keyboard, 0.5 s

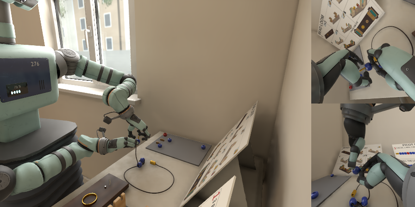R -73 346 618, 82 41 40, 57 -55 -61, 0, tips 14 31 90, 16 42 92, 6 38 53. L -71 334 643, -5 96 26, -98 -10 19, 15, tips 14 -20 91, 14 -58 92, 5 -37 61. Base. Camera 1242, 0 27 96, 100 0 0

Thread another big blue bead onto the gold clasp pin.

R> s1 L> d1 r2 w2 i8 e2 l2 x1
